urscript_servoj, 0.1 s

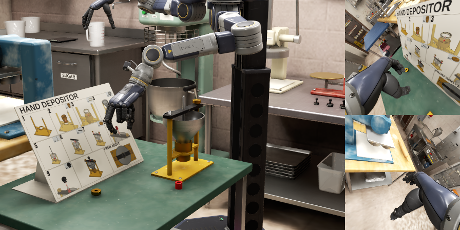R joints 61 96 -62 108 77 -90 45, 483 -238 1198, 0 0 -100, 100 0 0, 96, tips 15 -12 123, 21 106 124, 4 106 125, -13 107 122, -28 104 102. L joints 79 82 -101 84 60 -48 42, 517 491 959, -1 -1 -100, -91 -42 1, 44, tips 15 -17 124, 23 -76 125, 6 -76 125, -10 -40 66, -21 -39 60. Torso joints 643. Base. Camera 764 2041 1419, -25 -93 -26, -97 26 0
servoj([1.0640, 1.6719, -1.0770, 1.8785, 1.3417, -1.5622, 0.7918]) # right
rq_move(0) # right
set_thumb([0.015, -0.012, 0.123]) # right
set_index([0.021, 0.106, 0.124]) # right
set_middle([0.004, 0.106, 0.125]) # right
set_ring([-0.013, 0.107, 0.122]) # right
set_little([-0.028, 0.104, 0.102]) # right
servoj([1.3871, 1.4335, -1.7590, 1.4593, 1.0391, -0.8424, 0.7249]) # left
rq_move(139) # left
set_thumb([0.015, -0.017, 0.124]) # left
set_index([0.023, -0.076, 0.125]) # left
set_middle([0.006, -0.076, 0.125]) # left
set_ring([-0.010, -0.040, 0.066]) # left
set_little([-0.021, -0.039, 0.060]) # left
set_torso([0.643])
set_base([0.000, 0.000, 0.0000])

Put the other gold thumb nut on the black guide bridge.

servoj([1.0658, 1.6687, -1.0803, 1.8818, 1.3389, -1.5598, 0.7928]) # right
servoj([1.2694, 1.3763, -1.7533, 1.2619, 0.9575, -0.8402, 0.8397]) # left
rq_move(138) # left
set_ring([-0.010, -0.041, 0.065]) # left
set_little([-0.021, -0.039, 0.059]) # left
set_torso([0.644])
set_base([0.000, 0.000, 0.0001])
